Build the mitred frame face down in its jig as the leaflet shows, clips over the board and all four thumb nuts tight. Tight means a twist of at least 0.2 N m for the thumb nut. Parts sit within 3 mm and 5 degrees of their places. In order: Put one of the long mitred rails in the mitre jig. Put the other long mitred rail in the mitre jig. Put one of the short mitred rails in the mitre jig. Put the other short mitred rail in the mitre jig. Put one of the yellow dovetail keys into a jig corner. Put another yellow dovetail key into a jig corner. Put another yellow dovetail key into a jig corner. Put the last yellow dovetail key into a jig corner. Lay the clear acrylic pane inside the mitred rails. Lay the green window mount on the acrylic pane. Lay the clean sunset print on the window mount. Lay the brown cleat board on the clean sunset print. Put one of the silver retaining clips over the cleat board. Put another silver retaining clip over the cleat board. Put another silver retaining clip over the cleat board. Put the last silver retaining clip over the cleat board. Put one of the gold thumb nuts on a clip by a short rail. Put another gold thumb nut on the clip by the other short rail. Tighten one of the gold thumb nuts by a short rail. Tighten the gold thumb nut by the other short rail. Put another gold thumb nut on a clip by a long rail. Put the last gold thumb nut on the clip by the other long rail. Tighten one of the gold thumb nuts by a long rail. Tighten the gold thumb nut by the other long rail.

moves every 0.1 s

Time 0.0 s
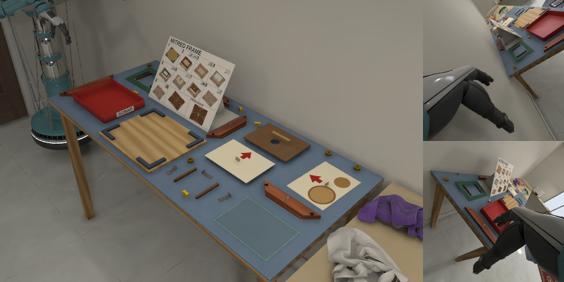C536 R317692731500600500584500446096t515488623i521606624m504606625e231666763 L369670832500600500416500555096t515512623i521394624m504394625e315669887

hold
B500499501
B500496503
B500491506
B500486509
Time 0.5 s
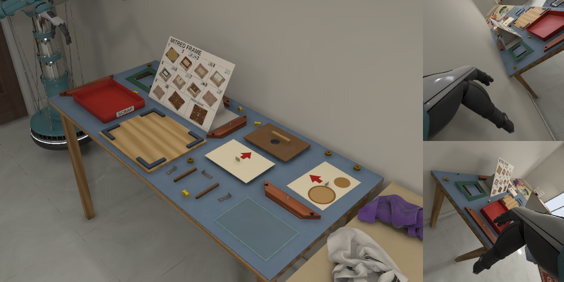C536 R318692730500600499585500447096t515488623i521606624m504606625e231666761 L368670831500600500416500554096t515512623i521394624m504394625e313669886

B499481513
B499477516
B500473519
B500470521
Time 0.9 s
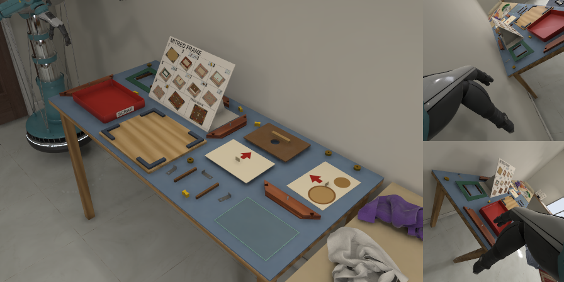C536 R318691726500600499587500451096t515488623i521606624m504606625e229666752 L363670829500600500413500550096t515512623i521394624m504394625e306669881

B500466524
B500461527
B500457530
B500454533
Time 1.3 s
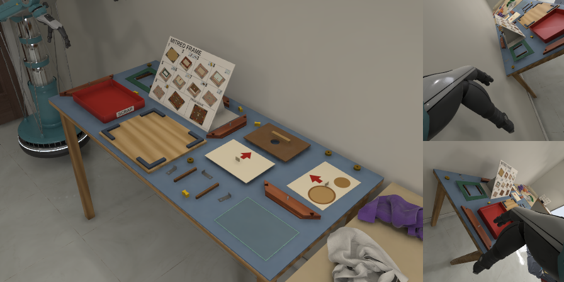C536 R319692717500600499591500458096t515488623i521606624m504606625e229666737 L356670824500600500410500543096t515512623i521394624m504394625e295669871

B500450535
B500447537
B500444539
B500441541
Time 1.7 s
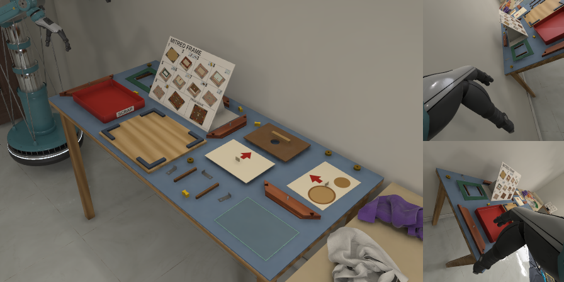C536 R321692706500600499595500468096t515488623i521606624m504606625e230666716 L346670817500600500405500532096t515512623i521394624m504394625e280669857

B500438543
B501436545
B501434546
B501432548
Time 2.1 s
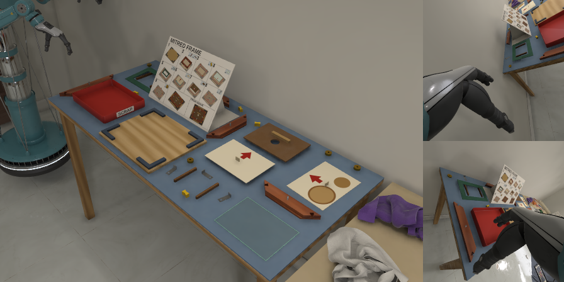C536 R326692694500600499598500482096t515488623i521606624m504606625e234666690 L336670806500600500402500519096t515512623i521394624m504394625e265669837

B501430549
B501428550
B501427551
B501427551
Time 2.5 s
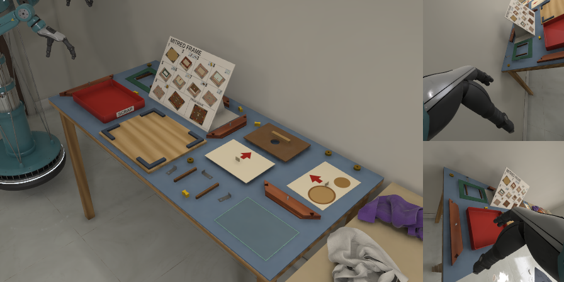C536 R333692680500600499600500497096t515488623i521606624m504606625e243666663 L326670793500600500400500504096t515512623i521394624m504394625e251669812

B501426552
B501425552
B501425552
B502426552
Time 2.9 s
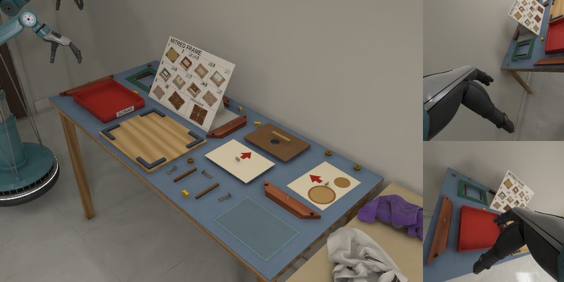C536 R343692667500600499599500513096t515488623i521606624m504606625e256666636 L318670778500600500401500488096t515512623i521394624m504394625e241669785

B502426552
B501426552
B501427551
B501429550
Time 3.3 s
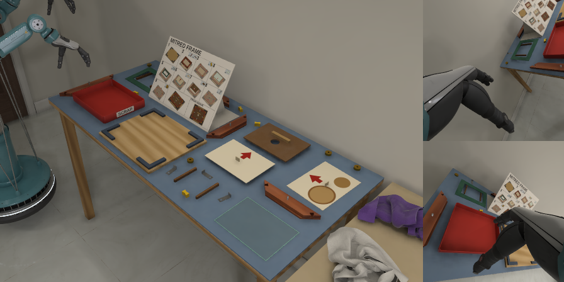C536 R355692657500600499596500528096t515488623i521606624m504606625e274666612 L312670761500600500404500472096t515512623i521394624m504394625e235669756

B501431549
B501432547
B501434546
B500436545
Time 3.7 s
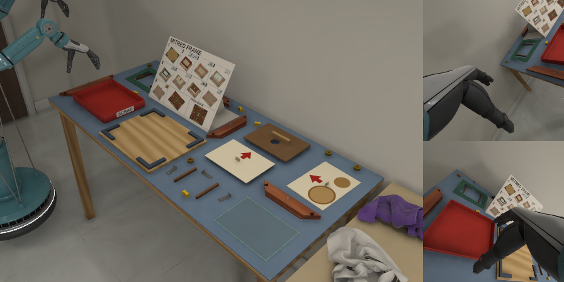C536 R367692648500600499591500542096t515488623i521606624m504606625e294666592 L309670746500600500409500459096t515512623i521394624m504394625e234669730

B500439543
B500441541
B501444539
B500448537
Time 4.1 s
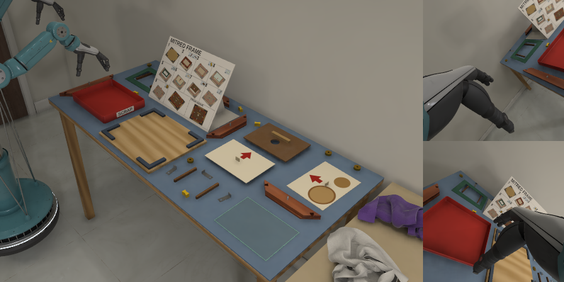C536 R378692643500600500585500553096t515488623i521606624m504606625e313666578 L309670732500600500415500447096t515512623i521394624m504394625e236669706

B500451534
B500454532
B500458529
B500462527
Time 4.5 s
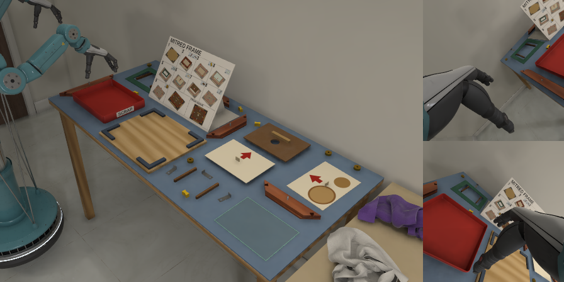C536 R388692639500600500579500561096t515488623i521606624m504606625e329666568 L310670721500600501421500439096t515512623i521394624m504394625e240669689

B500466524
B499470521
B499474518
B499478515
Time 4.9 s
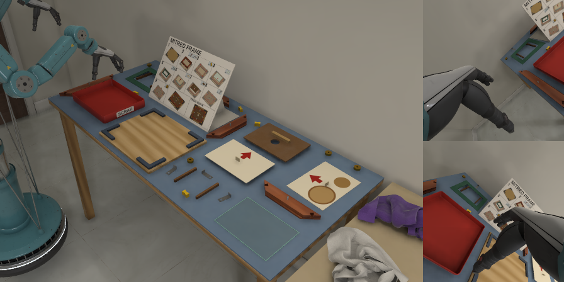C536 R394692638500600500575500567096t515488623i521606624m504606625e340666563 L311670714500600501425500434096t515512623i521394624m504394625e243669677

B500482512
B500487509
B500492506
B500496503
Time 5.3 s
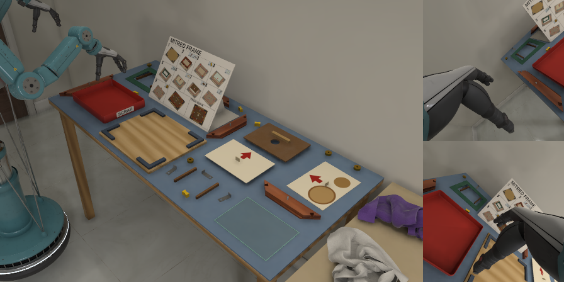C536 R397692637500600500573500569096t515488623i521606624m504606625e345666561 L312670711500600501427500432096t515512623i521394624m504394625e245669672

hold
hold
hold
L501499500500501500500
L506495498501504499500
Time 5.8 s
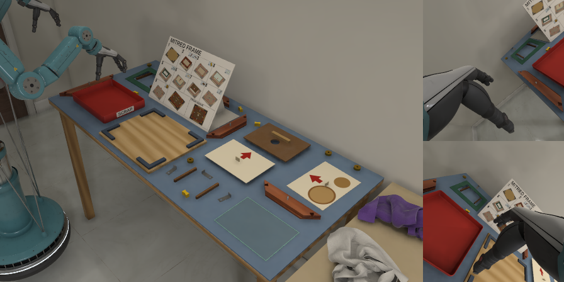C536 R397692637500600500573500569096t515488623i521606624m504606625e345666561 L312670711500600500427500432096t515512623i521394624m504394625e245669672

L514489496503509498500e503496510
L523483492506514497500e505492518
L530477489508519496500e506488523
L534473484509524496500e508484528
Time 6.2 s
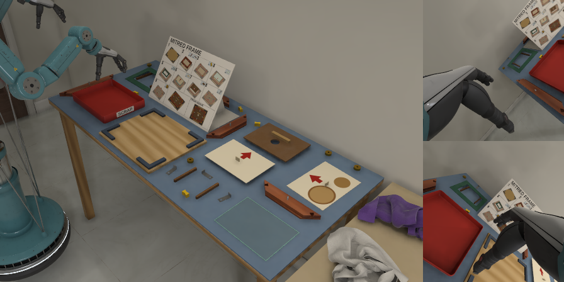C536 R397692637500600500573500569096t515488623i521606624m504606625e345666561 L320663709504600508415508447096t515512623i521394624m504394625e247666678

L535470478510529496500e509480533
L533471474511532497500e509475537
L530473470512534499500e508470539
L524477469512535501500e507464540
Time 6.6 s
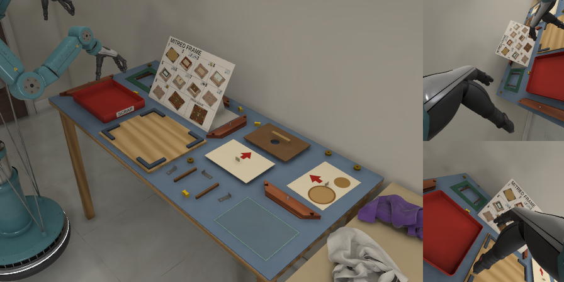C536 R397692637500600500573500569096t515488623i521606624m504606625e345666561 L335651699513597520402515490096t515512623i521394624m504394625e251656693

L516483470511535504500e504459541
L507489474509533506500e500454540
L498495481507530509500e496450537
L490498489505526511500e492448534
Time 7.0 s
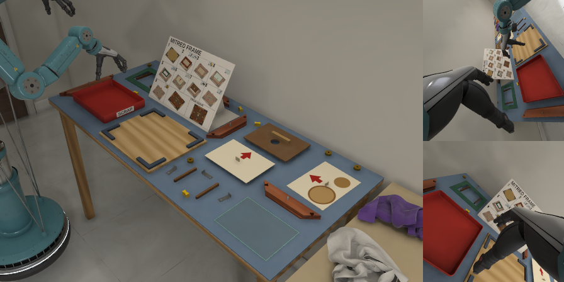C536 R397692637500600500573500569096t515488623i521606624m504606625e345666561 L339646688516595527407505538096t515512623i521394624m504394625e252637709

L484500497502521511500e487447530
L480499505499516512500e483447526
L477497512496511511500e480448521
L476494516494507510500e478450516
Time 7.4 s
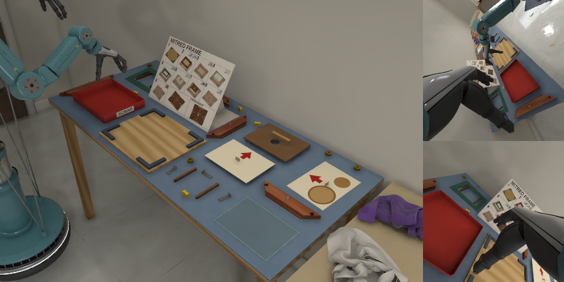C536 R397692637500600500573500569096t515488623i521606624m504606625e345666561 L331646690507596525420490559096t515512623i521394624m504394625e246615720

L477490518492503508500e474455512
L479487519491499505500e476461507
L481486519490496503500e476467504
Re499500500 L484484518490495502500e476472502
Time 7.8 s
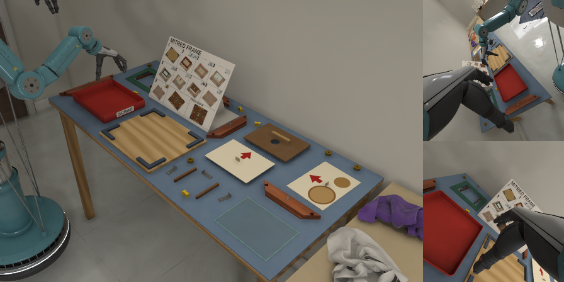C536 R397691637500600500573500569096t515488623i521606624m504606625e345666560 L321641697499599514421491560096t515512623i521394624m504394625e236598724

L487485516491494500500e479478501
Re499500500 L490486514493494499500e482483500
L492488511494495499500e485487499
L494491508495497499500e491492499
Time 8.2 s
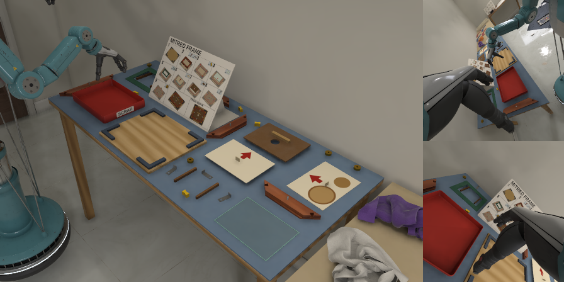C536 R397692637500600500573500569096t515488623i521606624m504606625e345666561 L317635702499600502416498554096t515512623i521394624m504394625e228591724

L497495505497498499500e493493499
L499498502e498496499
Re501499499 Le500499500
hold
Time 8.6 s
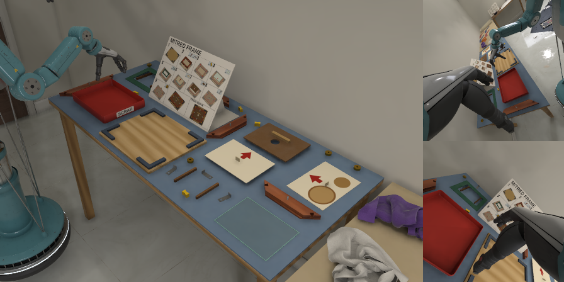C536 R397692637500600500573500569096t515488623i521606624m504606625e346667561 L316634703500600500415500553096t515512623i521394624m504394625e226589723

hold
hold
hold
hold
R500498502
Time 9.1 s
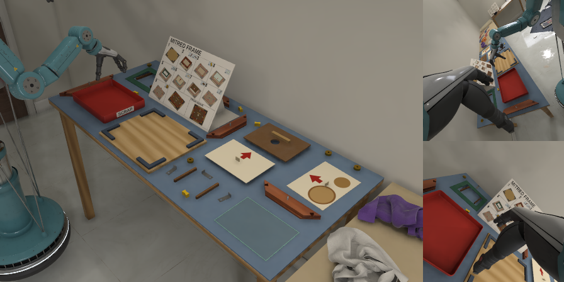C536 R397692637500600500573500569096t515488623i521606624m504606625e345666560 L316634703500600500415500553096t515512623i521394624m504394625e226589723

R499494508501499500500
R497489516503497500500e509496506
R495483525504495500500e515492507
R493477532505493499500e519488511
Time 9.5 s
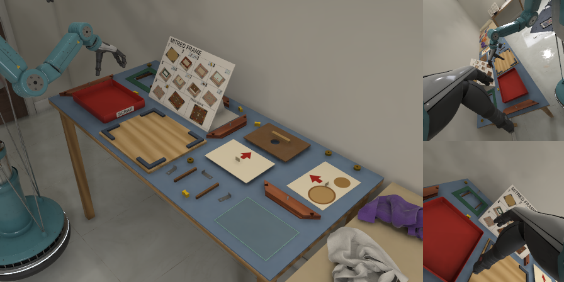C536 R396687643501600503570497572096t515488623i521606624m504606625e349664563 L316634703500600500415500553096t515512623i521394624m504394625e226589723

R490471537506492499500e522484515
R487467539506491500500e525481516
R485464540506491500500e527476518
R483463539505490500500e529471518
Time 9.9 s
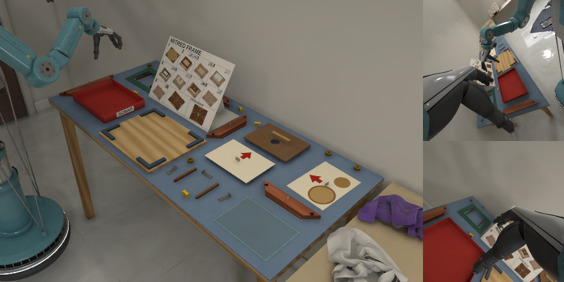C536 R391674660501599511561491579096t515488623i521606624m504606625e359656570 L316634703500600500415500553096t515512623i521394624m504394625e226589723

R482462536504490500500e530466518
R482464531502491500500e529462517
R484466525500493500500e528458515
R488469519499494500500e527455511
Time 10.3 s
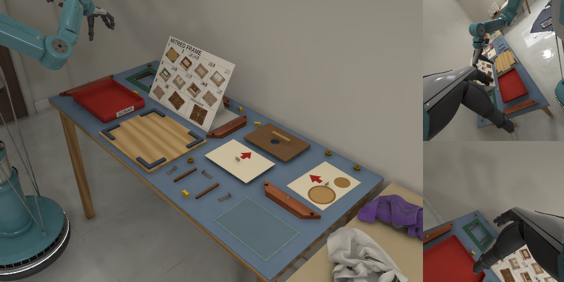C536 R383659673500599513550488586096t515488623i521606624m504606625e371641577 L316634703500600500415500553096t515512623i521394624m504394625e226589723

R493471512498497500500e524453509
R498474506496499500500e521452506
R502476501495501500500e517452504
R507478497495504500500e514453501
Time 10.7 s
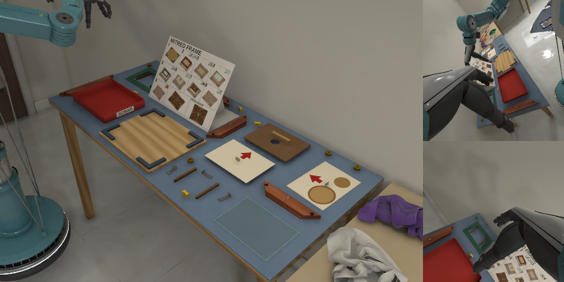C536 R382649676500600508548493587096t515488623i521606624m504606625e380621580 L316634703500600500415500553096t515512623i521394624m504394625e226589723

R511479494496506500500e511455498
R515481491496507500500e508458495
R516482490497508500500e505463495
R516483489497508501500e503467494
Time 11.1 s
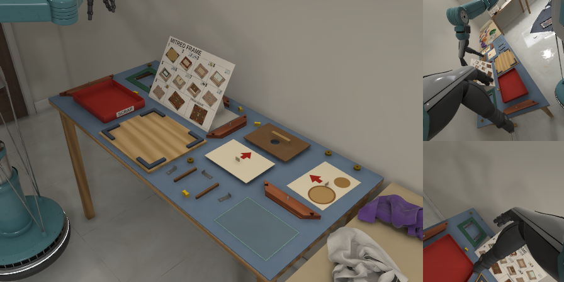C536 R388640672501600503557497582096t515488623i521606624m504606625e383603579 L316634703500600500415500553096t515512623i521394624m504394625e226589723

R515485489498508501500e502471493
R514486490499507500500e501474494
R511490491499506500500e501481494
R507492494499504500500e500488496
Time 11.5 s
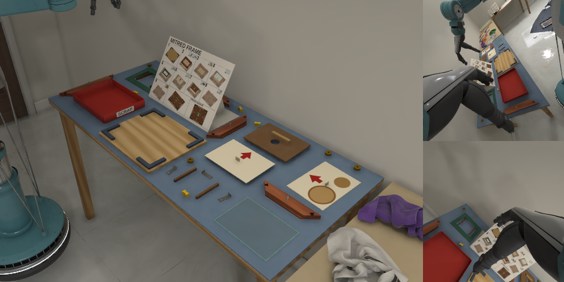C536 R393635668500600501565499576096t515488623i521606624m504606625e384593576 L316634703500600500415500553096t515512623i521394624m504394625e226589723

R504496496e500495498
R502498499500501500500e500498499
Re500500500
hold
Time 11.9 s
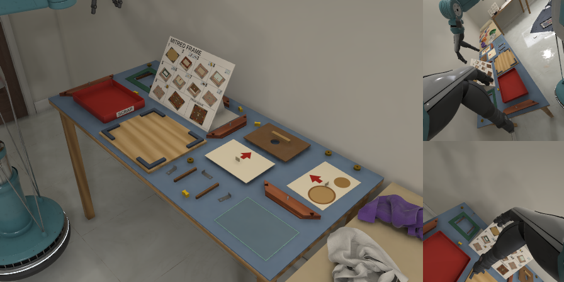C536 R394634667500600500567500575096t515488623i521606624m504606625e384592576 L316634703500600500415500553096t515512623i521394624m504394625e226589723

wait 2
R500501500 L500501500
R500503500e501508501 L500504500e501509501
R500507500e501516501 L500508500e501519502
R500512500e502522501 L500512500e502523503
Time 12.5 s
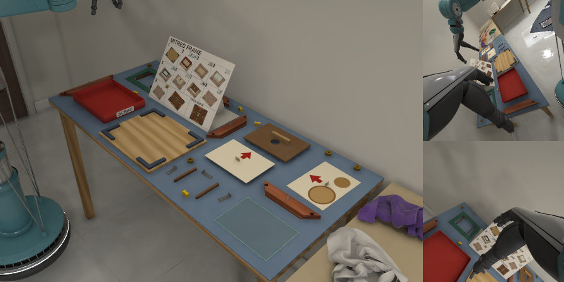C536 R394635667500600500567500575096t515488623i521606624m504606625e384595576 L316636703500600500415500553096t515512623i521394624m504394625e226593724

R501515500e502523501 L501514501e502524502
R501519500e502527502 L500518500e502529503
R500521500e502530502 L500521500e502531503
R500526500e502532502 L500525500e503531503
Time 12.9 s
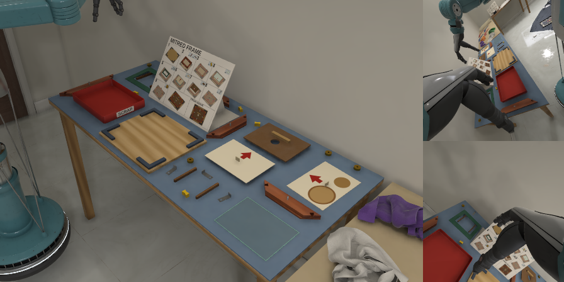C536 R394643667500600500567500575096t515488623i521606624m504606625e385606577 L316643703500600500415500553096t515512623i521394624m504394625e227605725

R500527500e502531502 L500527501e503531503
R500524500e503528502 L500524500e502529502
R500522500e503528502 L500522500e502528503
R500523500e503529502 L500523500e502528503
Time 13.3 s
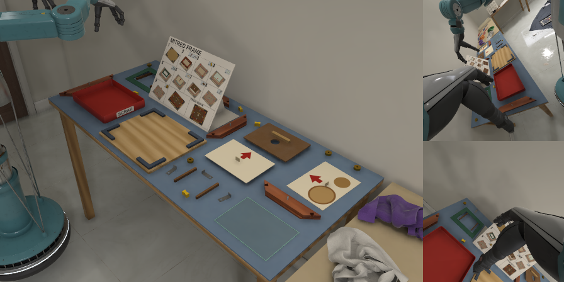C536 R395653667500600500567500575096t515488623i521606624m504606625e386618577 L316653703500600500415500553096t515512623i521394624m504394625e227617726

R500524500e503529503 L500523500e503529503
R500523501e503528503 L501522500500500501500e503528503
R500522501e503527503 L501522500e503527503
R500521500e503526502 L500522500e502526503
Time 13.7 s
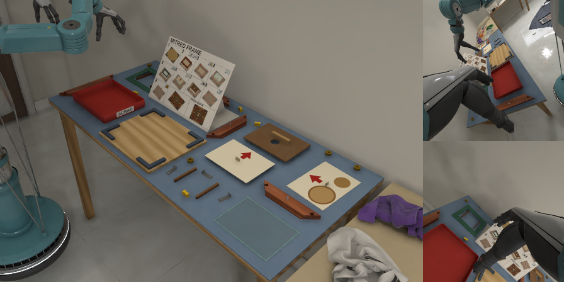C536 R395663668500600500567500575096t515488623i521606624m504606625e388630578 L316663704499600500415500553096t515512623i521394624m504394625e228629727

R500520500499500501500e503524502 L500520500e501525503
R500520500e503524502 L500520500e501524503
R500521500e504524502 L500520500e501523503
R500523500e504527501 L500522500e501526503
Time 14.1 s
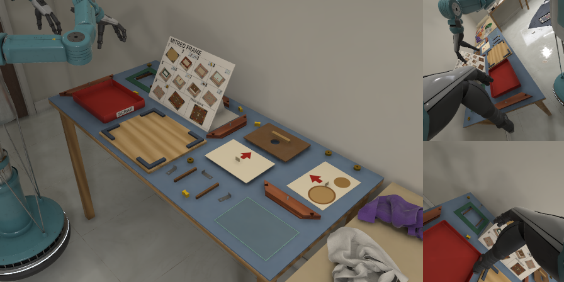C536 R395672667499600499567501575096t515488623i521606624m504606625e389641579 L316672703499600500415500553096t515512623i521394624m504394625e229639728

R500520500e504525502 L500520500e501525503
R500519500e504524502 L500520500e501524503
R501519500e504524502 L500520501e501523504
R500523500e504527502 L500523501e501526504
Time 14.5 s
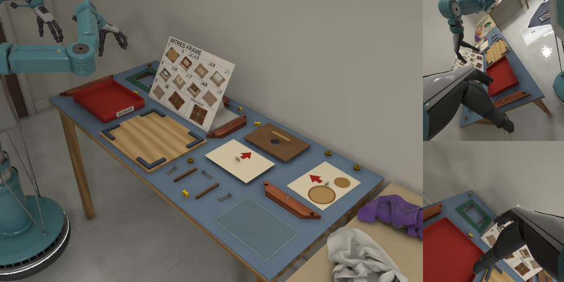C536 R395680667499600499567501575096t515488623i521606624m504606625e391651579 L316680704499600500415500553096t515512623i521394624m504394625e229649730

R500523500e504527502 L500522500e502526504
R500521500e504526502 L500521500e502525504
R500520500e505524503 L500520500e502524504
R500522500e505526503 L500521500e502526504
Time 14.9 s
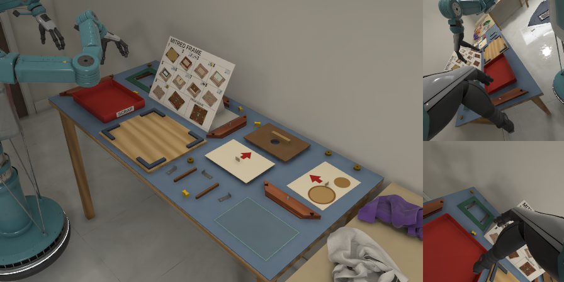C536 R395690667499600499567501575096t515488623i521606624m504606625e392662580 L316689704499600500415500553096t515512623i521394624m504394625e230660731

R501521501e505526503 L501521500e502526504
R501520500e505525503 L500520500e502524504
R500520500e505526503 L500521500e502524504
R500521500e505527503 L500521500e502525504
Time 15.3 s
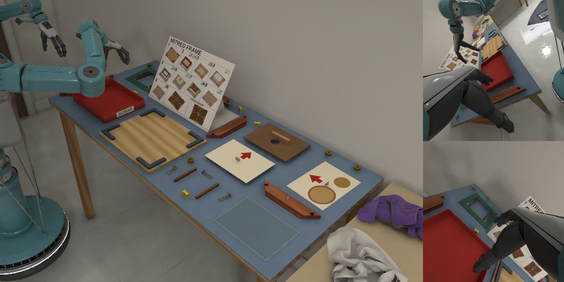C536 R395698667499600499567501575096t515488623i521606624m504606625e394673581 L316698704499600500415500553096t515512623i521394624m504394625e231670733

R500521500e505526504 L500520500e502524504
R500520500e505525503 L500520500e502524505
R500521500e505526504 L500521500e502525505
R500521500e505527504 L500522500e503526505
